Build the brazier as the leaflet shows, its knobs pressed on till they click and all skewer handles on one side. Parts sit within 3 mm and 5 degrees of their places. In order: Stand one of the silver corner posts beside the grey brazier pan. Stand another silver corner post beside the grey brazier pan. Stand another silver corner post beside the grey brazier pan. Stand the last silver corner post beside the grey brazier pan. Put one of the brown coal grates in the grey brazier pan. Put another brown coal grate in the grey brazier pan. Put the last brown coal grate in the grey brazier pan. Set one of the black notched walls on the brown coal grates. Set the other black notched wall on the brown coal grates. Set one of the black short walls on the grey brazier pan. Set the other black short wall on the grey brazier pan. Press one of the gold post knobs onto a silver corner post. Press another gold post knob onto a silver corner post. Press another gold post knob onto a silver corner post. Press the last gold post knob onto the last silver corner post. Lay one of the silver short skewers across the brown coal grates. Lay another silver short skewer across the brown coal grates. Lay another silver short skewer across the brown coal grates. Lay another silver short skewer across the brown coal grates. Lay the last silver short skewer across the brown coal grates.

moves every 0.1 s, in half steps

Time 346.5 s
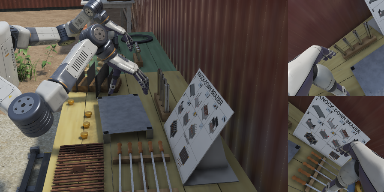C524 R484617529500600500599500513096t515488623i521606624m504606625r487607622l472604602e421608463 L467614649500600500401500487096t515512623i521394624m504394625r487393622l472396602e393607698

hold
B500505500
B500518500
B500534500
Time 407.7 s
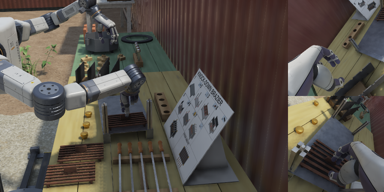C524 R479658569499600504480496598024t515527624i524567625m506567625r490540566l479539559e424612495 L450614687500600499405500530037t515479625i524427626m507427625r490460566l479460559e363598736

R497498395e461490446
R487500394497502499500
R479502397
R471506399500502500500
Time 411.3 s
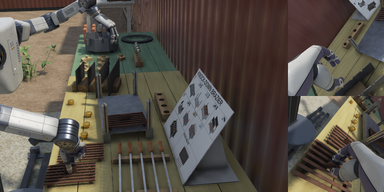C524 R433678501500600500487500599003t515538624i523556625m506555625r490540564l479539557e370595458 L450614687500600500405500530037t515479625i524427626m507427625r490460566l479460559e363598736

R500478500t502521491i498489496m499487494r500500497l501501497
R500456500r500500497
R500438500l500500498
R499416503r500500497l500500498
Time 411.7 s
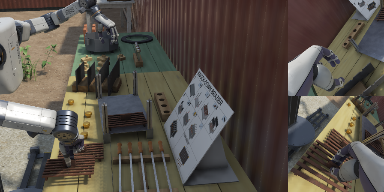C524 R433669501500600500487500599003t516537624i523555625m507555626r490540561l479540555e368593458 L450614687500600500405500530037t515479625i524427626m507427625r490460566l479460559e363598736

R501402506
R504396514r500501497l500501498
R507398524
R511404542
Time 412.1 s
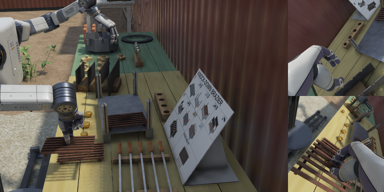C524 R434648504500600499487501599003t516537624i523555625m507555626r490541558l479540552e364590458 L450613687500600500405500530037t515479625i524427626m507427625r490460566l479460559e363598736

R514412559r500501498l500501499
R517424573
R522436580500498500500
R524448588r499502499l500501499
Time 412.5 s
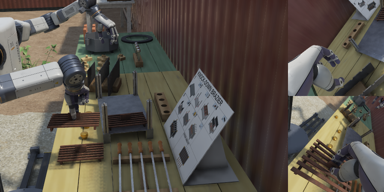C524 R438633520500600499486501599003t516537624i523555625m507555626r490542556l478541551e373594459 L450614687500600500405500530037t515479625i524427626m507427625r490460566l479460559e363598736

R522458594e574524519
R523466598e578518526
R524472600500498500500
R524482600
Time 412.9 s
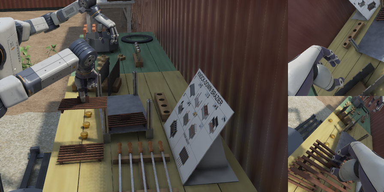C524 R443627540500600499485501599003t516538624i523555625m507555626r490543556l478542551e390599465 L450614687500600500405500530037t515479625i524427626m507427625r490460566l479460559e363598736

R526488600
R525492601
R525496601502498499500
R524502600
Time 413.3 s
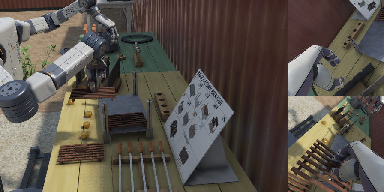C524 R449627562499600500484500599003t516538624i523555625m507555626r490543556l478542551e408603476 L450614687500600500405500530037t515479625i524427626m507427625r490460566l479460559e363598736

R525506601
R525510601e568504572
R525512601501498497500e561504573 Le497496499
R524516600e555510577
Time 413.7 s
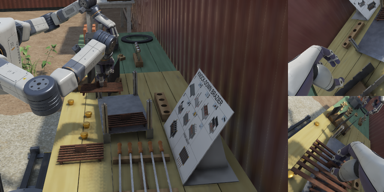C524 R455630583500600500483500599003t516538624i523556625m507555626r490543556l478542551e422605491 L450614687500600500405500530037t515479625i524427626m507427625r490460566l479460559e363598736

R523520598e549512580
R523526595500498500500e543510577
R523530595e538508577
R522534594e532510579
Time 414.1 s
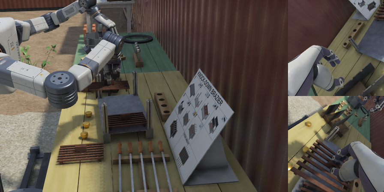C524 R459636601499600499482500598003t516538624i523555625m507555626r490543556l478542551e432608508 L450614687500600500405500530037t515479625i524427626m507427625r490460566l479460559e363598736

R521538592e526514580
R519546588e520518577
R519552584502498499500
R520558577
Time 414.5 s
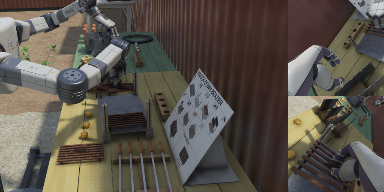C524 R465647622499600500481500598003t516538624i523556625m507555626r490543556l478542551e437611525 L450614687500600500405500530037t515479625i524427626m507427625r490460566l479460559e363598736

R517562569
R512560548
R507552531501500497500
R504540514
